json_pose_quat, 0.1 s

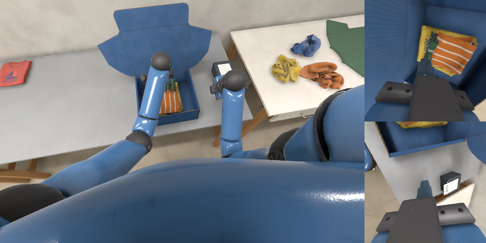R 474 -254 986, 44 0 -90, 90 0 44, 0. L 609 -21 963, 38 0 -93, -93 1 -38, 3. Base. Camera 88 -12 1594, 39 -8 -92, -20 -98 0
{"right": {"position": [0.474, -0.254, 0.986], "rotation": [0.159, 0.689, 0.689, 0.159], "gripper": 0.000}, "left": {"position": [0.609, -0.021, 0.963], "rotation": [0.135, -0.692, 0.696, -0.135], "gripper": 0.003}, "base": [0.000, 0.000, 0.000]}

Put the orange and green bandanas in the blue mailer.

{"right": {"position": [0.475, -0.254, 0.986], "gripper": 0.001}, "left": {"position": [0.590, -0.022, 0.953], "rotation": [0.117, -0.695, 0.699, -0.116]}}
